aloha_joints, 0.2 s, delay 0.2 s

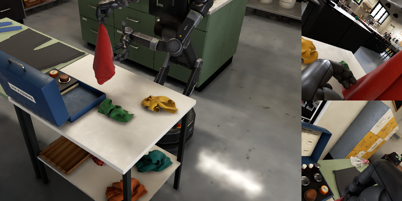R joints 116 -2 -110 63 69 -107 108, 588 -68 403, 20 -28 -94, 54 -77 34, 0, tips 18 44 124, 25 50 126, 6 42 123, -10 43 56, -22 42 51. L joints 42 -4 -74 83 139 103 -15, 531 -46 184, 94 -20 -26, -21 -98 0, 50, tips 15 -15 124, 23 -79 126, 6 -79 125, -10 -40 66, -21 -39 60. Torso joints 352. Base. Camera 1643 998 1044, -65 -45 -61, -59 81 3
[0.736, -0.072, -1.288, 1.446, 2.433, 1.801, -0.264, 0.52, 0.015, -0.015, 0.124, 0.023, -0.079, 0.126, 0.006, -0.079, 0.125, -0.010, -0.040, 0.066, -0.021, -0.039, 0.060, 2.028, -0.036, -1.917, 1.105, 1.204, -1.869, 1.887, 0.00, 0.018, 0.044, 0.124, 0.025, 0.050, 0.126, 0.006, 0.042, 0.123, -0.010, 0.043, 0.056, -0.022, 0.042, 0.051, 0.352, 0.000, 0.000, 0.000]

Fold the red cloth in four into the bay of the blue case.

[0.736, -0.071, -1.288, 1.447, 2.433, 1.800, -0.264, 0.40, 0.015, -0.020, 0.124, 0.023, -0.072, 0.126, 0.006, -0.072, 0.125, -0.010, -0.041, 0.066, -0.021, -0.039, 0.060, 2.028, -0.036, -1.917, 1.104, 1.204, -1.869, 1.887, 0.00, 0.022, 0.084, 0.099, 0.017, 0.027, 0.115, 0.003, 0.028, 0.112, -0.011, 0.043, 0.056, -0.021, 0.041, 0.051, 0.352, 0.000, 0.000, 0.000]
